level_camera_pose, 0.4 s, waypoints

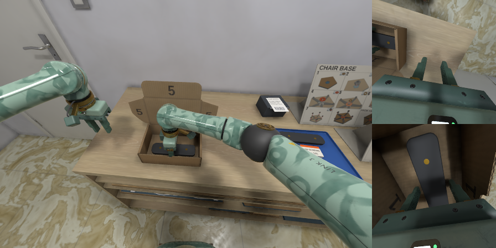R -58 546 341, 1 100 -1, -7 -1 -100, 72. L -312 397 333, 0 100 1, -100 0 7, 36. Base. Head 0 48. Camera 565, 0 74 67, 100 0 0
R485636335501600499493499400072 L422599333500600501400500507036 B500500500 E500500

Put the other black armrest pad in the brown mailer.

R486620335
